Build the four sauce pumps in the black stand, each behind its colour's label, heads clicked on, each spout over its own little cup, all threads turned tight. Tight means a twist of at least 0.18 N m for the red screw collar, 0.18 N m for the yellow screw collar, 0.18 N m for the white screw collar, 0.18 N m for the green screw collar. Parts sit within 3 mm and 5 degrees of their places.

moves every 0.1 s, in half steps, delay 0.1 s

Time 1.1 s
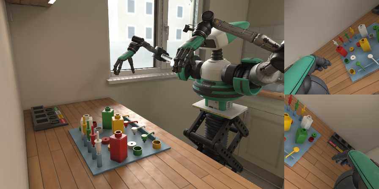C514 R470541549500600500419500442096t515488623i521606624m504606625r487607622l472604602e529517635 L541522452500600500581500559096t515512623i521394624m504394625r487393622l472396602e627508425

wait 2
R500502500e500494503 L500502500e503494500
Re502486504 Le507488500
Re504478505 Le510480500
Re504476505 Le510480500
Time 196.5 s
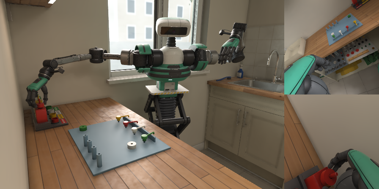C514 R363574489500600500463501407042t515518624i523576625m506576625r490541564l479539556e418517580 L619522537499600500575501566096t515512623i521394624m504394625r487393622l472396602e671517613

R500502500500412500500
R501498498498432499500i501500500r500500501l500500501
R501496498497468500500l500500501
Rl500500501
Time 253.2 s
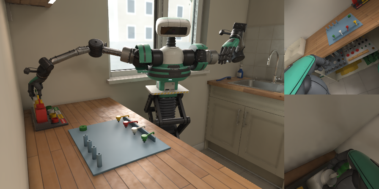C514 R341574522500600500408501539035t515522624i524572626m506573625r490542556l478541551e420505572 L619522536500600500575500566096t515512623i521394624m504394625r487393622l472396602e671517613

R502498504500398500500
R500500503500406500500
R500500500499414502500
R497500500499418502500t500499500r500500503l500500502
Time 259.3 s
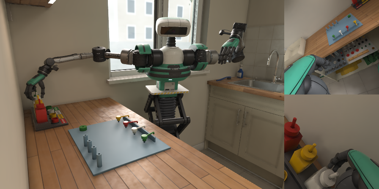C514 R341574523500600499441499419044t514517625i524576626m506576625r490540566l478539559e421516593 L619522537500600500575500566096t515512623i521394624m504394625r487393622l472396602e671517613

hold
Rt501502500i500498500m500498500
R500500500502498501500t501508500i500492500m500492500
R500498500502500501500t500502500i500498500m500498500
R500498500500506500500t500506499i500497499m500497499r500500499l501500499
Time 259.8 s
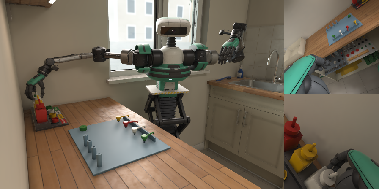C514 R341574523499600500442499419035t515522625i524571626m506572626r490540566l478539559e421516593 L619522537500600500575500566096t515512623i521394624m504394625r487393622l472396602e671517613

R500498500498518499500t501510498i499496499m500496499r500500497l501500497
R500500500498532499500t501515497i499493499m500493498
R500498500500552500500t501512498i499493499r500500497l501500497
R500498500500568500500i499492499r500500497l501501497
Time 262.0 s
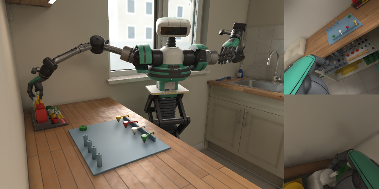C514 R341575523500600499402500521035t514522625i524573626m506572625r490541556l478541551e422499577 L619522536500600500575500566096t515512623i521394624m504394625r487393622l472396602e671517613

R500498503502412501500
R500498503502414501500
R499500502500418500500r500499502l501499502
R497502500500422500500t501499500i500499500m500501500r500499505l501499505
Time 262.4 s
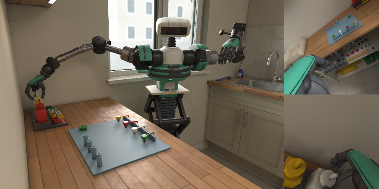C514 R341574523500600500409500460042t514518625i524577626m506575625r490541556l478541551e422501589 L619522537500600500575500566096t515512623i521394624m504394625r487393622l472396602e671517613

R499502502500420500500l501499504
R502502501500418500500
R502502501499436502500r500501504l500500502
R500500500499470502500
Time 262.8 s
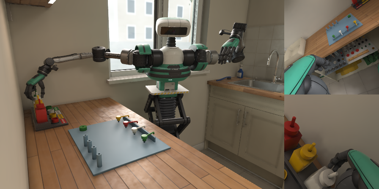C514 R341574523500600500447500415043t515518624i524576626m506576625r490540561l479540555e420517592 L619522537500600500575500566096t515512623i521394624m504394625r487393622l472396602e671517613

Rr500501503l500500502
Rr500500502l500500502
hold
R500500500r500499501
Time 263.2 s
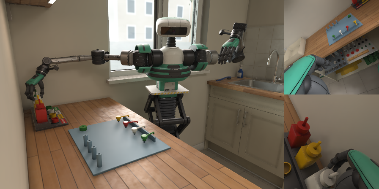C514 R341574523500600499459499409043t515518624i524576626m506576625r490541565l478540558e420520590 L619522536500600500575500566096t515512623i521394624m504394625r487393622l472396602e671517613

Rt500504500i500496500m500497500r500499501l501499501
R500500500500498500500t500509500i500494500m500492500
Rt500505500i500494500m500490500
R500500500500500500500t500505500i500494500m500495500
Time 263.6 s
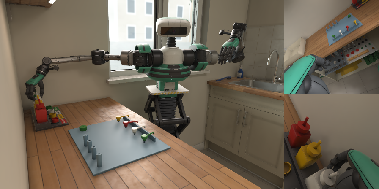C514 R341574523500600499459499409034t515522625i524572626m506571625r490540566l479539559e420520590 L619522537500600500575500566096t515512623i521394624m504394625r487393622l472396602e671517613

R500500500500504500500t501508498i500496499m500498499
R500500500502500501500t502523493i499490497m500493496r500500497l500501498
R500500500500500500500t504535487i498484495m500486494l501500497
R500498500500516500500t504535486i497482494m499484493r500500497l501500497
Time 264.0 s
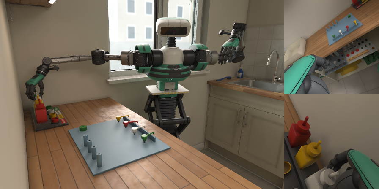C514 R341575523499600500459499409030t515525624i524570625m506569625r490540565l479539558e420520590 L619522537500600500575500566096t515512623i521394624m504394625r487393622l472396602e671517613

R500498500500536500500t504535487i497480494m499483494r500500497l501500498
R500498500500554500500t504534487r500500497l500500498
R500498500498566499500r500500497l500500498
R500496500498572499500r500500497l500500498
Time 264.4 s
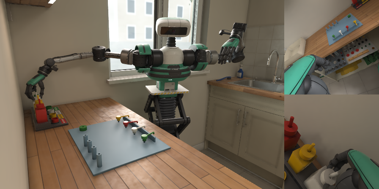C514 R341575523500600500433500425029t514525624i524570625m505568625r491540561l479539555e421515593 L619522537500600500575500566096t515512623i521394624m504394625r487393622l472396602e671517613

R500496497497572500500
R501498496499570502500t505533488i497482495m500485494r500501497l500501498
R501498496500570500500
R501498498498570499500t508530489i498484495m500485494
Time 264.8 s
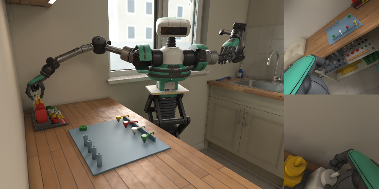C514 R341575523500600500405500469028t511525624i524569625m505569625r491540558l479540553e422500588 L619522537500600500575500566096t515512623i521394624m504394625r487393622l472396602e671517613

R500498500497564500500t510528491i498486496m500486495r499501499l500501499
R499498502499540502500t513526492i498487496m500486495
R499498502500516500500t515525493i497489497m500487496r499501499l500501499
Rt517523493r500502499
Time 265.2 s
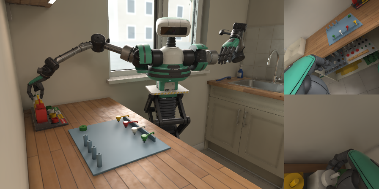C514 R341575523499600499400499504028t506526623i525567625m506569625r490541557l478541551e423497580 L619522536500600500575500566096t515512623i521394624m504394625r487393622l472396602e671517613

Rt518522494i496490498m499488496
Rt517522494i497490497m499490496
Rt514522494i497489497
Rt511521494m500495498
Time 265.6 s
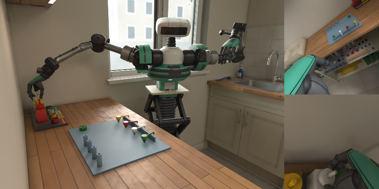C514 R341575523500600499400500505027t513525624i524570626m506565624r490543556l478541551e422497580 L619522537500600500575500566096t515512623i521394624m504394625r487393622l472396602e671517613

Rt505510498i499494499m500498500
R500500497500500500500t499500500i500500501m500500501
Rt500499500i500501500m500501500
R500500500500504500500t501498500i500501500m500502500
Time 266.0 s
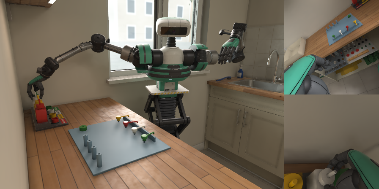C514 R341575523500600499400500504030t512524624i525571626m506566625r490543556l478541551e422497580 L619522537500600500575500566096t515512623i521394624m504394625r487393622l472396602e671517613

R500500500t501498500i500502500
R500500500500498500500t501497500i500503500m500503500
R500488500t501494500i499505499m500507500r500499502l501498502
R500472500500500500500t502495500i499503499m500507500r500498506l500498505
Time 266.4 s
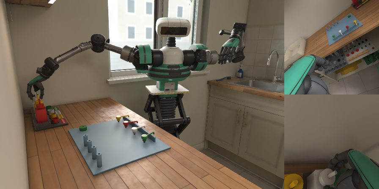C514 R341575523500600499400500505036t513521624i525574626m506569625r490543556l478541551e422497580 L619522536500600500575500566096t515512623i521394624m504394625r487393622l472396602e671517613

R500454500t502498500r500499504l500499504
R502440501r500499503l500500503
R502450501r500498503
R500476500r500498504l500500502
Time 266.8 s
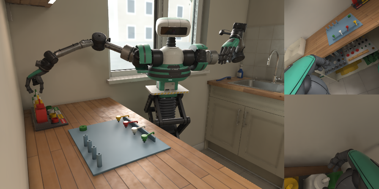C514 R341564523499600499400499505043t514518624i524576625m506575625r490541561l478540556e424494581 L619522536500600500575500566096t515512623i521394624m504394625r487393622l472396602e671517613

hold
Rr500500502l500500502
Rr500501501
Rr500501501l501500502
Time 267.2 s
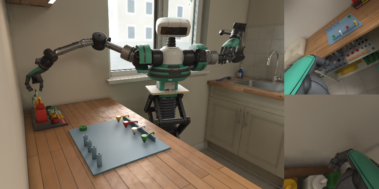C514 R341563523500600499400500505043t515518624i524576625m506575625r490539565l478539558e424494582 L619522536500600500575500566096t515512623i521394624m504394625r487393622l472396602e671517613

Rr500501501
R503498500
hold
hold
R500496500
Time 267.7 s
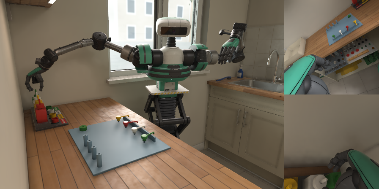C514 R341563523500600499400500505043t515518624i524576625m506575625r490540566l479540559e424494582 L619522537500600500575500566096t515512623i521394624m504394625r487393622l472396602e671517613

R500480500
R500466500
R502474501
R502490501
